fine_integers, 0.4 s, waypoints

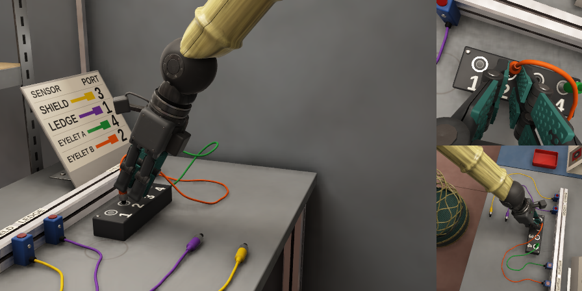R 862 -141 74, 45 5 -89, 13 -99 0, 13. Camera 364 501 375, 45 -85 -28, -89 -46 0
86181,-14092,7380,-30222,-1962,-7312,1264

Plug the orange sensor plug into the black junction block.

86165,-14007,5978,-30331,-1961,-6860,0
